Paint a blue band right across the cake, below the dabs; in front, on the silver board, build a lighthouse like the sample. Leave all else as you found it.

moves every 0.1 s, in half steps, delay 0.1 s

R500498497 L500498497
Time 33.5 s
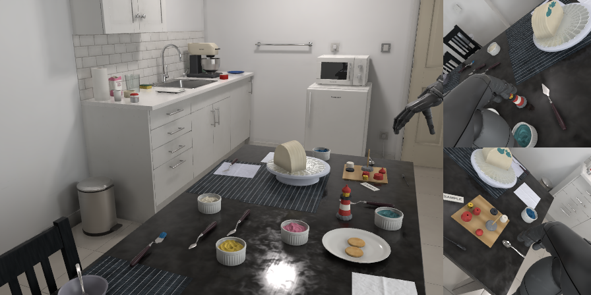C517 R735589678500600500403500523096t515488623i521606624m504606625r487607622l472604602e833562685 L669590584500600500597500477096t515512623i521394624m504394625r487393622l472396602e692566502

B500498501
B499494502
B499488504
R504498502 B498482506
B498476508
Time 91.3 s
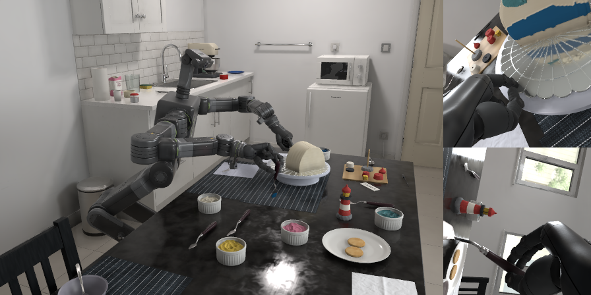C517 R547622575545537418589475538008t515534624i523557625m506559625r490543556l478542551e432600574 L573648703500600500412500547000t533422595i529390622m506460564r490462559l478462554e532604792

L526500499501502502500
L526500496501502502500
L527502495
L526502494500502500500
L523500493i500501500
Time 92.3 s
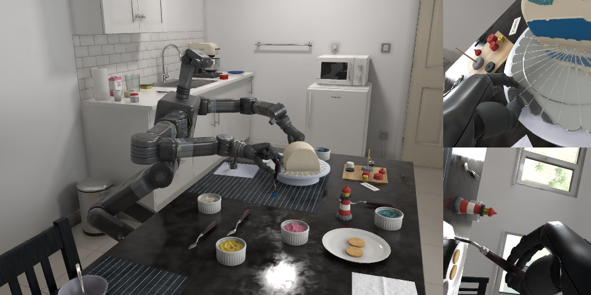C517 R547622575545537418589475538008t515534624i523557625m506559625r490543556l478542551e432600574 L588648698500600500414501550000t533422595i529389621m506460564r490462559l478462554e535605784

L521500485501502502500i500503501
L520500483501502502500
L519500482501502502500
L519500482500502500500i500503502
L517500480500502500500
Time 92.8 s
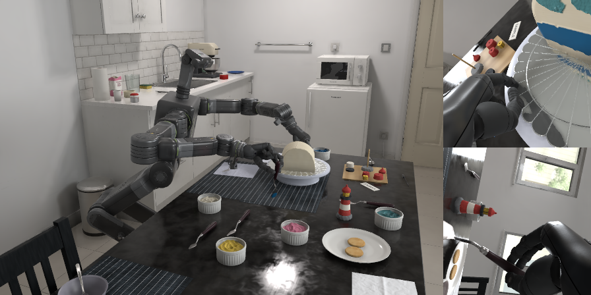C517 R547622575545537418589475538008t515534624i523557625m506559625r490543556l478542551e432600574 L593648694500600499415500552000t533422595i529390621m506460564r490462559l478462554e536605777

L516500479501502502500
L513500478501502502500i499503501
L512500477i499502501
L512502477501502502500
L511500475i500502500
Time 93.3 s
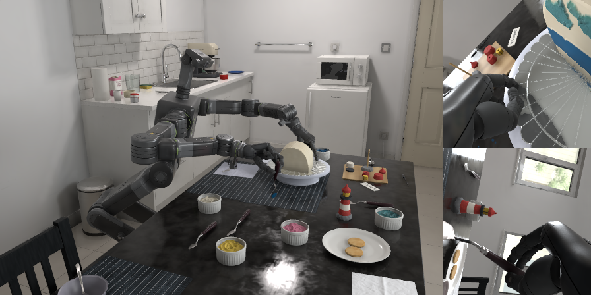C517 R547622575545537418589475538008t515534624i523557625m506559625r490543556l478542551e432600574 L597648688500600499415500553000t533422595i529390622m506460564r490462559l478462554e537605771

L510500478500502500500
L507500484i500502500
Li500502501
Li499502501
hold
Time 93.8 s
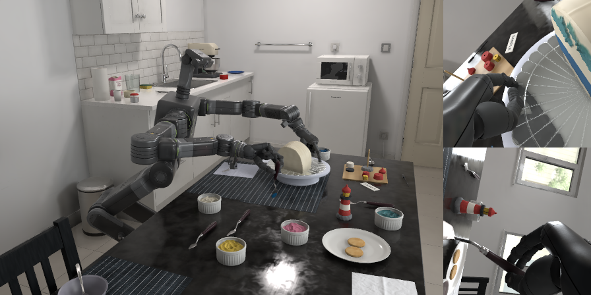C517 R547622575545537418589475538008t515534624i523557625m506559625r490543556l478542551e432600574 L599648684500600499416501554000t533422595i529390621m506460564r490462559l478462554e537606765

hold
hold
R491498486504506505500t502515495i499493497 L498496501
R482498466509516508500 L498492501
R465500438516526513500 L497486503
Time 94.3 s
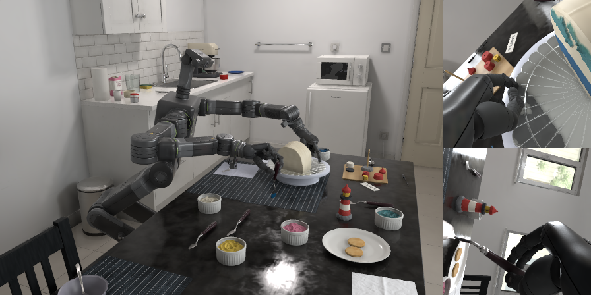C517 R545622572540540418592477533009t515535624i523557625m506559625r490543556l478542551e431600574 L599648684500600499416501554000t533422595i528391622m506460564r490462559l478462554e537605765

R453502417523534515500e475504505 L497480503
R438504405529536515500 L498472501i500499500
R429506400533538514500 L498468501
R420510403533536511500 L498466501i500498499
R418510409533532508500 L498462501
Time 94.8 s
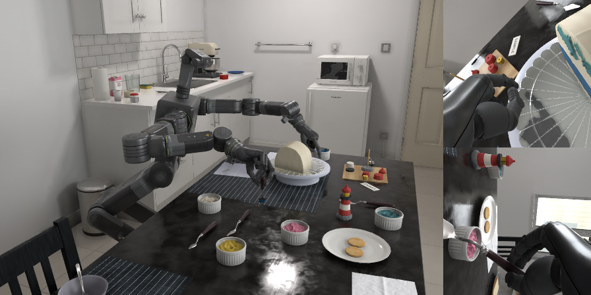C517 R529625548508564423599485498009t515535624i523558625m506559625r490543556l478542551e423600576 L599642684500600500416500554000t533422595i528391622m506460564r490462559l478462554e537602765

R411512413534530506500e455504518 L498458501
R407516419531528503500e456506519 L498456501
R400520422531526500500e451506523 L498452501
R397522428530522498500e451502526 L498450501
R392522434530518495500e452502527 L497452503
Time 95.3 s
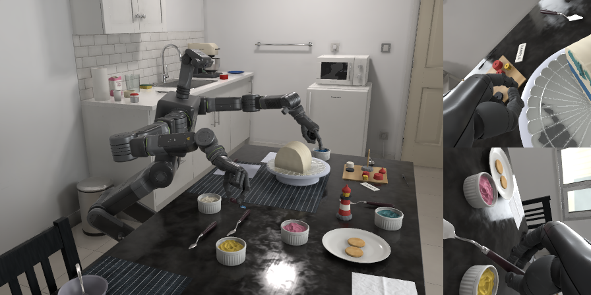C517 R504631528491583445596491472009t515535624i523558625m506559625r490543556l478542551e410600582 L599631684500600499416500554000t533422595i528390621m506460564r490462559l478462554e537597763

R389526440529516497500e455504528 L500452503
R388526448527512495500e459508526 L500452503
R383530452526512494500e461514528 L498452501
R383528458525510492500e465518527 L498456501
R380530460525506495500e471522525 L498460501
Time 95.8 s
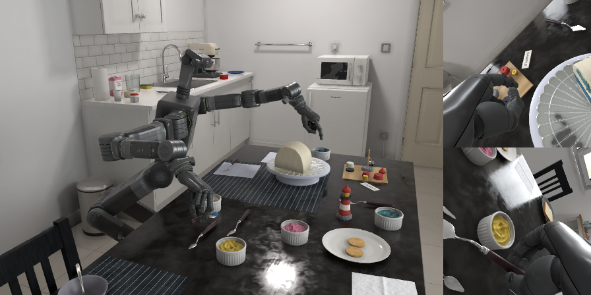C517 R478639516490593466592495460009t515535624i523558625m506559625r490543556l478542551e401602588 L599620684500600499416500554000t533422595i528390621m506460564r490462559l478462554e536592762

R382532466523504493500e480526517 L498466501
R379534472522502495500e485528516 L498468501
R384532478520500496500 L500474503
R394530483520498496500 L500480503
R420520489515498496500 L498482501
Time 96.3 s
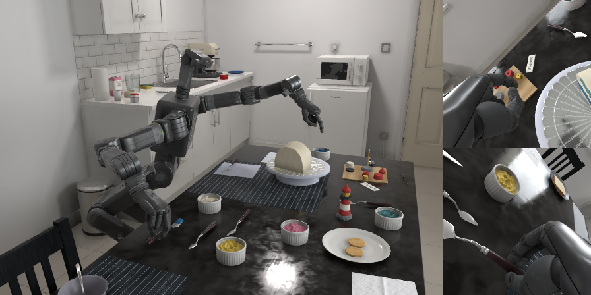C517 R446649508495599487591499458009t515535624i523558625m506559625r490543556l478542551e396609592 L599612684500600499416500554000t533422595i528390621m506460564r490462559l478462554e536587760

R442514494509500498500 L498488501
R472506498
R490500501501500502500 L500496503
hold
hold
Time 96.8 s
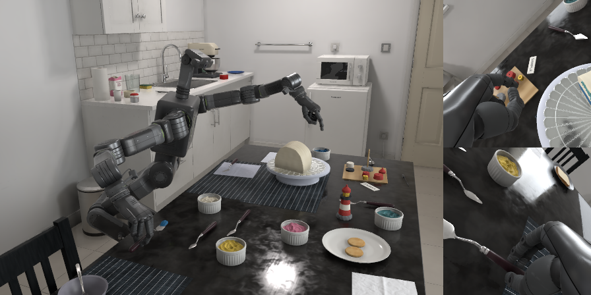C517 R438651507496600491591500458009t515535624i523558625m506559625r490543556l478542551e396610592 L599611684500600499416500554000t533422595i528390621m506460564r490462559l478462554e535586759

hold
hold
hold
R500496500
hold
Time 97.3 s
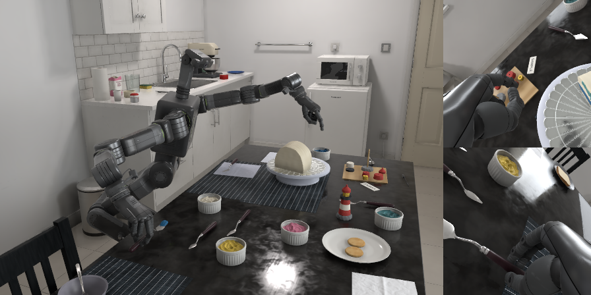C517 R438651507496600491591500458009t515535624i523558625m506559625r490543556l478542551e396610592 L599611684500600499416500554000t533422595i528390621m506460564r490462559l478462554e535586759

hold
hold
Lt500502502
Lt499516516i496501501m500499502r500500501
Lt494542529i491502502m500499505l501500501
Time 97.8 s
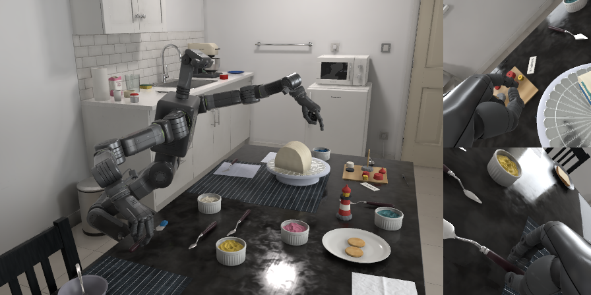C517 R439651506496600491591500458009t515535624i523558625m506559625r490543556l478542551e396610592 L599611684500600499416500554000t533423596i528390621m506460564r490462559l478462554e535586759

Lt489568529i491504503m500497509r500499505l501500503
Lt487567515i492504502m501499507r500498506l501500502
Lt488550501i495503501m501498505l500499504
Lt492528495m500499503l500499503
Lr500499501
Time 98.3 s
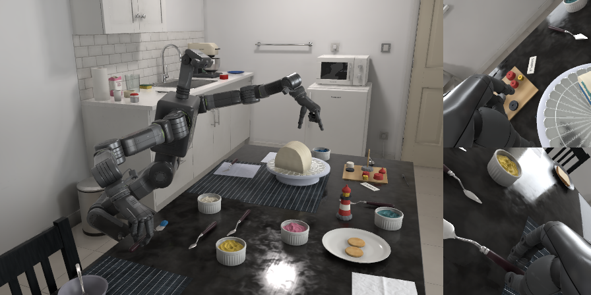C517 R439651506496600491591500458009t515535624i523558625m506559625r490543556l478542551e396610592 L599611684500600499416500554062t518503626i516394624m507457573r490461565l478462558e535586759

Lr500499501
R500508503 L498498507500502500500t499493501i499505502
R500524503 L495498512t500489501i500511502
R500538503 L492498522500502500500t500488501i500511502
R500542503t501515495i499493498 L492496531500502500500t500489500i500512500
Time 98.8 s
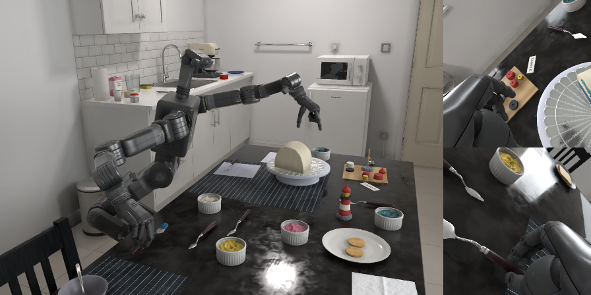C517 R439656507496600491591500458009t515535624i523558625m506559625r490543556l478542551e397612592 L598611686500600500417500555055t515501625i515404626m506457574r490460566l478461560e536586762

R500538503 L488496542500504500500t500489500i500510500
R498526504 L485494550500506500500t500489500i500510500e499498551
R498516504t500508498i499496499m500497499 L482494560500506500500t500489500i500511500
R498506501t501500500i500500499m500499500 L482492565500506500500t500490500i500510500
Rt500499500i500501500m500501500 L480496566501508502500t500491500i500510500
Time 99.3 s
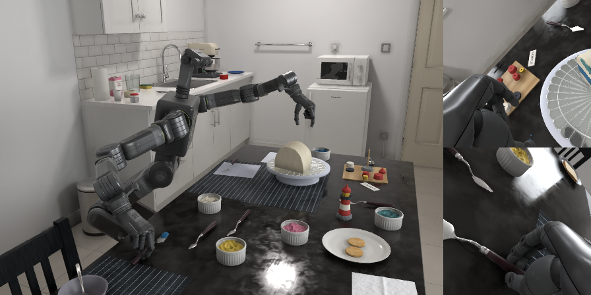C517 R439662507496600491591500458010t515534624i524558625m506559625r490543556l478542551e397615593 L594610699500600500419500559031t515485625i515421626m506457574r490460566l478461560e535587776

Rt500499500i500502500m500502500 L480494566501508502500t500491500i500512500
Rt500498500i500502500m500503500 L479494568500508500500t500491500i500513500
Rt500498500i500503500m500503500 L479494568500506500500t500490500i500507500
R500486503t500493500i500508500m500507500r500498504l501498502 L480494569500506500500t500496499i500506499
R500466503m500505500r500499503l500499503 L482494568501508502500t500495499e480502556
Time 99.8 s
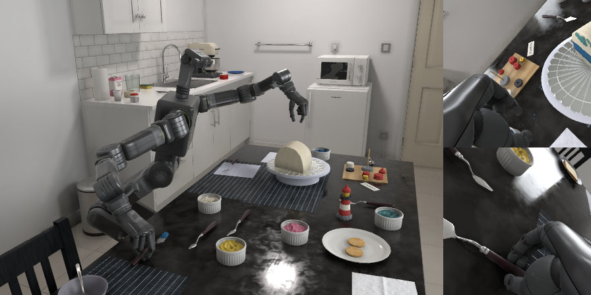C517 R439662507496600491591500458018t515530625i524563625m506564625r490543557l478541552e397615593 L589609715501600500423500564011t515472625i516435626m506457574r490460566l478461560e532590792

R503440503t500496500m500504500r500498507l501498505 L482494568500508503500t500495498i500508498m500500499l500500499
R508418506500498500500r500500504 L480492569500508500500t500499500i500501500m500499500l501500500
R525408518502496499500r500500504 L479496565500506500500t500498499i500503499
R548404532502494499500r500500502l500500502 L482496562500506500500t501488497i502511496m500500498r500500498l500499498
R567404545502492499500r500500502 L486496554500506503500t500501500i500499500m500501500r499500500l500499500
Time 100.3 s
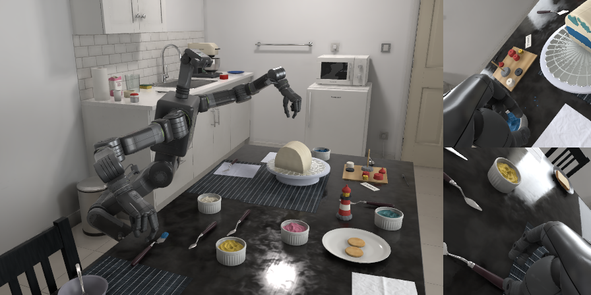C517 R444643510497600492592500460027t515526625i524568625m506568625r490541563l479539557e396606592 L584608732501600500427500568002t515466623i516442624m506456574r490460566l479461559e525592806

R575406552502492499500r500500502l500500502 L488496544t501495499i501505499m500500499r500500499l500500499
R580406558502492499500 L490498535500504500500t499506503i498492503m500500501r500500501l500501501
R581410562502490499500r500499501 L492498525t500498500i500501500
R580410566504490499500r500499501l501500501 L496496517500502500500t499505502i499494502m500500501l500500501
R577412569504490499500 L498498510
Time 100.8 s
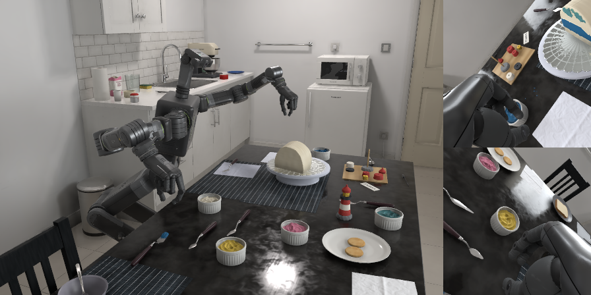C517 R464619525498600493595500468027t515526625i524568625m506568625r490541566l478539559e397597591 L582607740500600500429500571001t515465624i516442625m506457574r490460566l478461559e522593812

R576414572504490499500
R576416577503490497500 Lt500501500
R573418580503490497500
R571420581502488499500
R571420587503488500500
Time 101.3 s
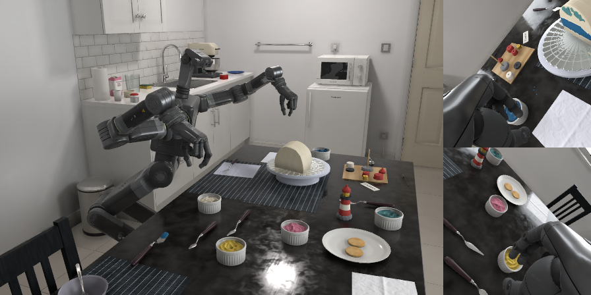C517 R481600542499600495597500475027t515526625i524568625m506568625r490540566l479539559e402590588 L582607740500600500429500571006t515469624i516438626m506456574r490460566l478461560e522593812

R568424589504488499500
R566426593504488499500
R561432597503490500500 L498498501
R560436601503490500500
R558436606504488499500
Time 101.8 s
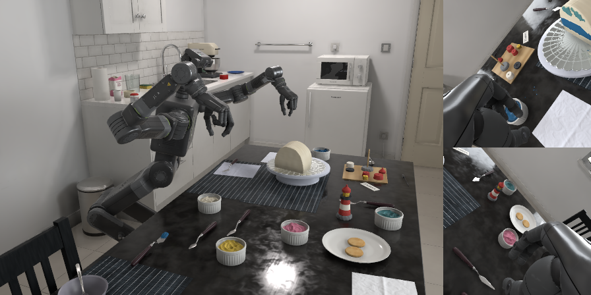C517 R500581568499600497599501486027t515526625i524568625m506568625r490540566l479539559e417581581 L582607740500600500429500571006t515469624i516438626m506456574r490460566l478461560e522593812

R554440607504488499500e551450496
R549444608503488497500e536438509
R538456594503490497500
R525466570503492497500
R515478542
